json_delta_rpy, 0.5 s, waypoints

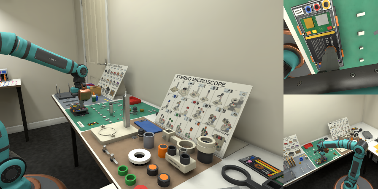R 484 -161 830, 0 1 -100, 73 -68 -1, 0. Base. Camera -507 -795 1182, 94 22 -24, 23 -97 0

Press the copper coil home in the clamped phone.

{"arm": {"position": {"x": 48.0, "y": -18.0, "z": 16.9}, "rotation": {"roll": 0.1, "pitch": 0.3, "yaw": -0.5}}, "base": {"forward": 0.0, "left": -0.3, "turn_left": 0.0}}
